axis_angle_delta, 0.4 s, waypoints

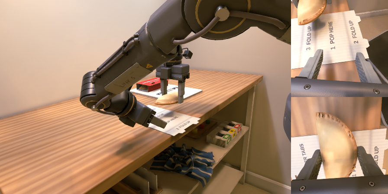R 521 -112 64, 0 0 -100, -91 42 0, 60. L 543 38 43, -38 -72 -58, -82 56 -14, 56. Base. Camera 376 591 295, 32 -90 -30, -95 -32 -5

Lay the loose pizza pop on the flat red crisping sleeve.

right position: -0.2 6.1 -2.4; rotation: -0.07 0.14 0.99 0.5; gripper: 5.9
left position: -2.3 2.6 -0.3; rotation: -0.28 0.76 0.59 14.2
base: 0.0 0.0 0.0
